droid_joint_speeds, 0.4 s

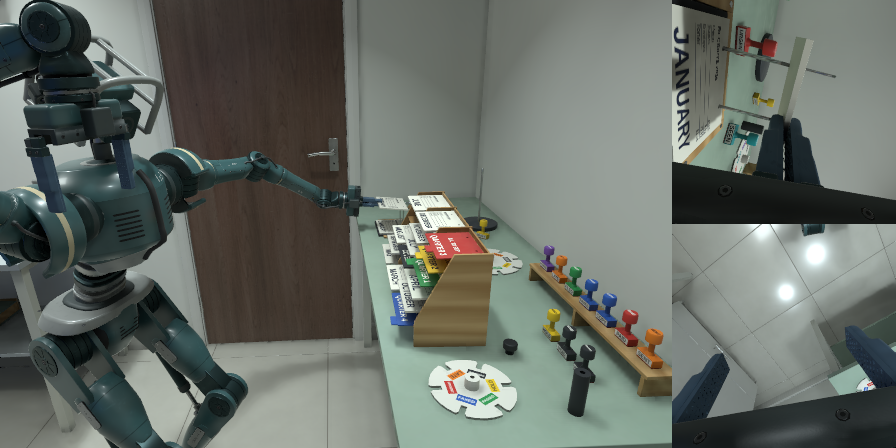R joints -8 136 37 89 -42 108 -154, 356 -323 447, 0 0 -100, 0 100 0, 110. L joints 74 81 -119 48 -100 -35 125, 485 784 110, 94 33 -11, 10 4 99, 4. Torso joints 323. Base. Camera 878 -765 594, -33 88 -33, 94 33 -4

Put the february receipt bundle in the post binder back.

[0.00, 0.00, 0.00, 0.00, 0.00, 0.00, 0.00, 0.00, -0.04, -0.03, -0.01, -0.04, 0.04, -0.03, 0.00, 1.00, 0.000, 0.000, 0.000, 0.000]
